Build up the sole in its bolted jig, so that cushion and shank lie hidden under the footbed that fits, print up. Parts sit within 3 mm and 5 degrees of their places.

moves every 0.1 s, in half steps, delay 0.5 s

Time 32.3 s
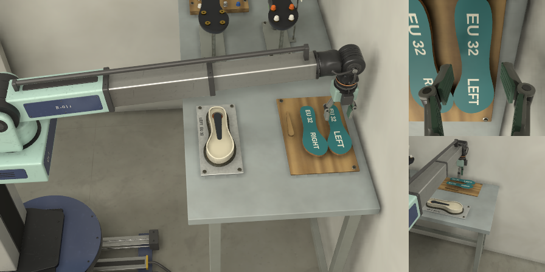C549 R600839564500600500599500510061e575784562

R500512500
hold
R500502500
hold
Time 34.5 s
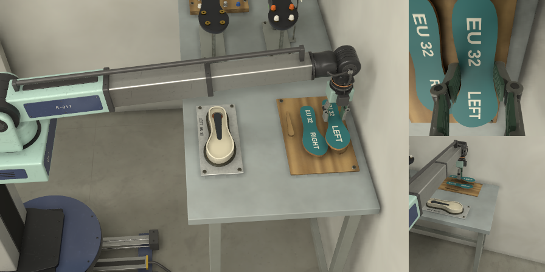C549 R594838563500600500599500510042e569783561

R332500491
R333500489
R333500489
R336500489
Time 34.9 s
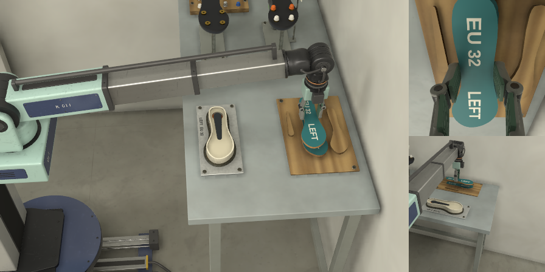C549 R574836562500600500599500510042e553782560

R339502490
R355504492
R377506493
R408506494
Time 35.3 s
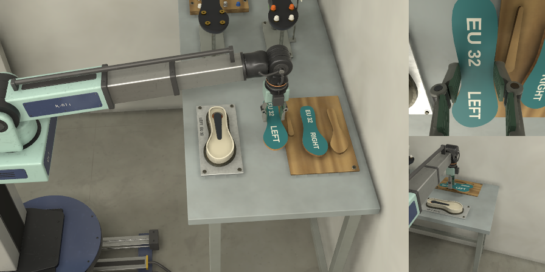C549 R541836560500600500599500510042e516782558

R436506496
R463504498
hold
hold
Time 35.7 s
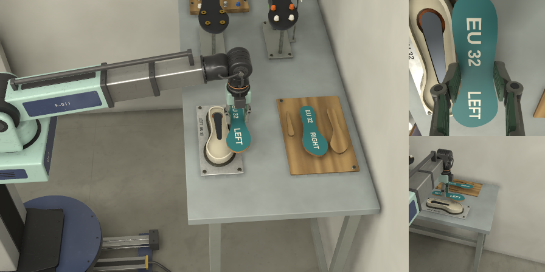C549 R515837559500600500599500510042e490783557

hold
R500506500
R500512500
R500516500
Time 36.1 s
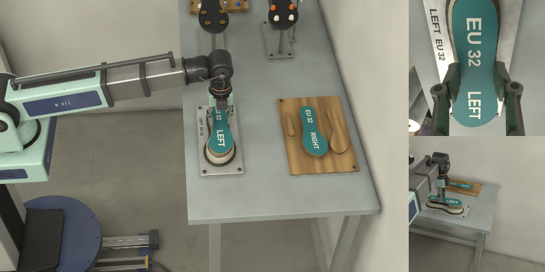C549 R507837558500600500599500510042e482784556

R500516500
R500514500
R499512499
hold
R500504500
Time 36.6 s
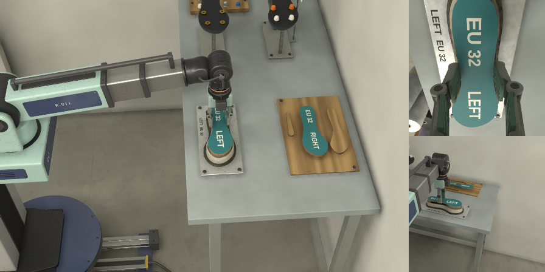C549 R507839558500600500599500510042e482784556

hold
hold
R500500500
hold
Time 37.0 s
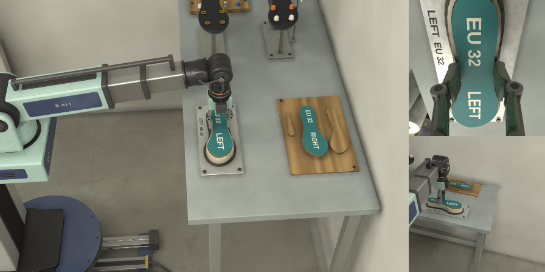C549 R506841558500600500599500510042e482787556

hold
R500500500500500500523
hold
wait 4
R500490500
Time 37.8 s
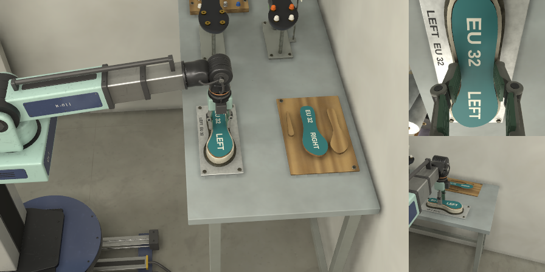C549 R507841558500600500599500510042e482787556

R500472500
R500444500
R500416500
R500402500
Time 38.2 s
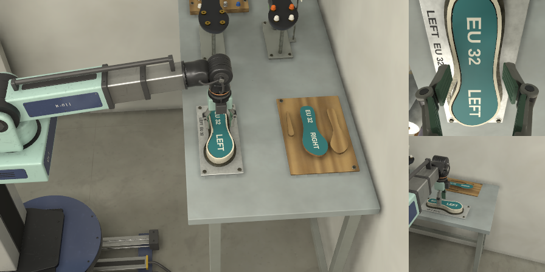C549 R507841558500600500599500510065e482787556

R500404500
R500420500
R500444500
R500466500
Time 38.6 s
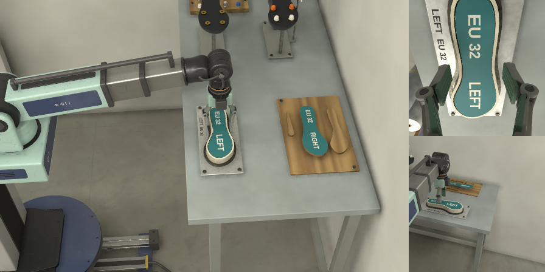C549 R507835558500600500599500510065e482784556

hold
hold
hold
hold
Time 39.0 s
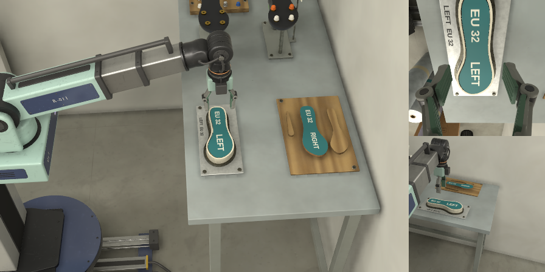C549 R507818558500600500599500510065e483768556

hold
hold
hold
hold
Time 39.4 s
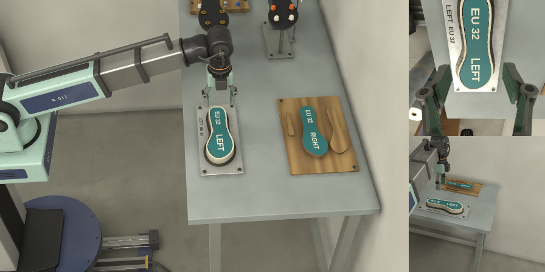C549 R507817558500600500599500510065e483766556

hold
hold
hold
hold
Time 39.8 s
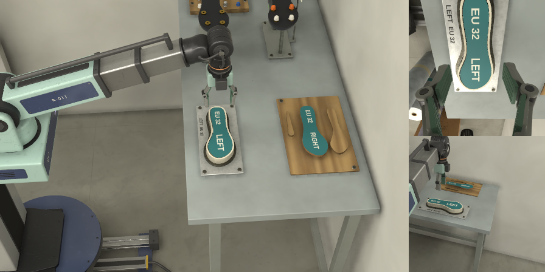C549 R507817558500600500599500510065e483766556

hold
